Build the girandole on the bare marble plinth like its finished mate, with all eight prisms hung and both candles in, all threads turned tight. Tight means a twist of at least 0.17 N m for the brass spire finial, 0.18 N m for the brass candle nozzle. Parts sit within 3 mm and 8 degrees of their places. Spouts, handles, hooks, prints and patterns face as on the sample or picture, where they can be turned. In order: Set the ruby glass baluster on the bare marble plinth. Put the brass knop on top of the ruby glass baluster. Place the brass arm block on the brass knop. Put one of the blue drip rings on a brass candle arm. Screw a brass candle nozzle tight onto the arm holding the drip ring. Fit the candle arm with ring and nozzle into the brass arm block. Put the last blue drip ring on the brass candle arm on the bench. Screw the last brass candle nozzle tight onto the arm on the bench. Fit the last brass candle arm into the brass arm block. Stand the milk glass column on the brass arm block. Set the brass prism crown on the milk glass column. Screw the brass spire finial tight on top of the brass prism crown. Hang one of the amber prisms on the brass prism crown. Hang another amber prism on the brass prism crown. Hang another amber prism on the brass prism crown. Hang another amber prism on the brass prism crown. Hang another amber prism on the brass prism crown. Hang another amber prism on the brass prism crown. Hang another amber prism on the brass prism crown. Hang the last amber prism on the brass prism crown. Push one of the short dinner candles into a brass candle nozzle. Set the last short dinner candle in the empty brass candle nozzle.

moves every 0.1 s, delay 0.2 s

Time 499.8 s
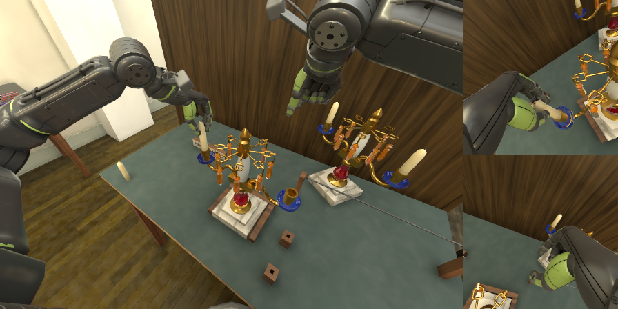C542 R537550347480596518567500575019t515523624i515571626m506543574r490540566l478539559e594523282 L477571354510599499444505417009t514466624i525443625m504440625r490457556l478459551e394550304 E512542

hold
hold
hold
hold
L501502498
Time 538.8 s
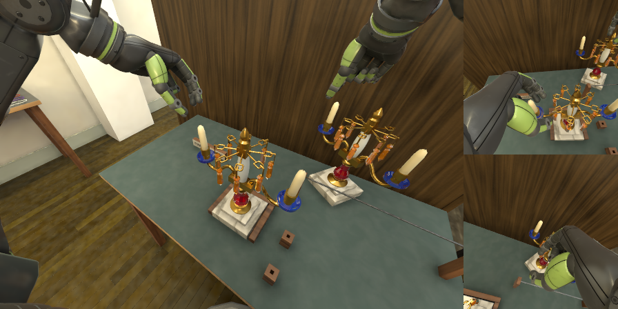C542 R554537343480596518567500575019t515523624i515571626m506543574r490540566l478539559e604521272 L473544335548587486473500404034t515478624i523429625m507429625r490460566l478461560e387549296 E512542

L484513514500495500500
L492507507
L498501501500499500500
hold
hold
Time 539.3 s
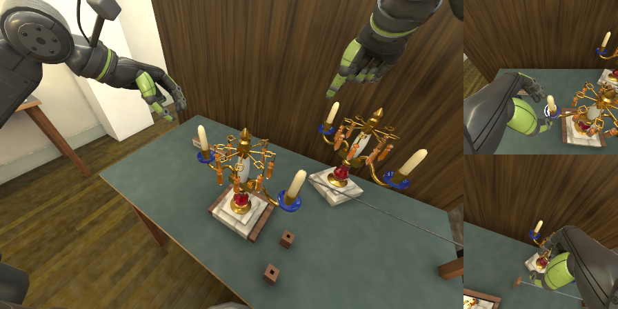C542 R554537343481596518567500575019t515523624i515571626m506543574r490540566l478539559e604521272 L465550342549586490480500402034t515478624i523429625m507429625r490460566l478461560e382552290 E512542

hold
hold
L502498499
hold
hold
hold
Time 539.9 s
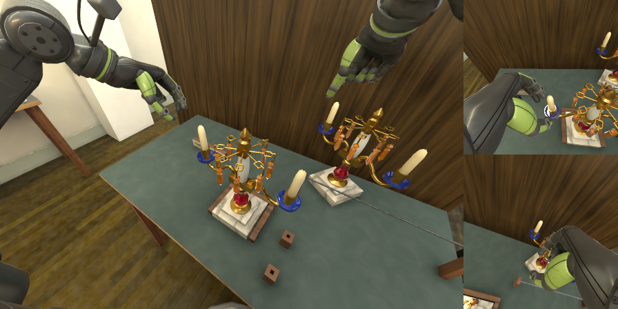C542 R554537343481596518567500575019t515523624i515571626m506543574r490540566l478539559e603521272 L466550342549586490480500402034t515478624i523429625m507429625r490460566l478461560e382552291 E512542

B499502498
B495507492
L500499498 B489515484
B483523475
B477530468
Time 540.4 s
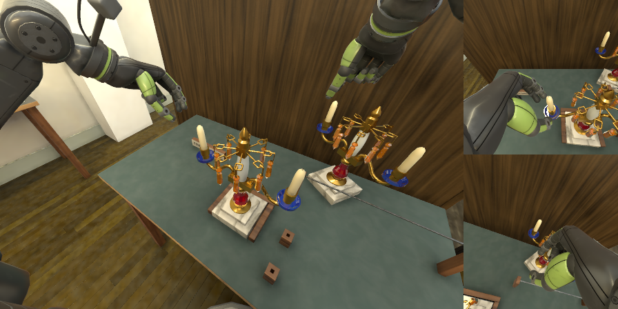C542 R554538343480596517567500575019t515523624i515571626m506543574r490540566l478539559e602521272 L466550341549587489480499402034t515478624i523429625m507429625r490460566l478461560e381552290 E512542

B473537460
B469543454
B466547449
B464551446
B463554442
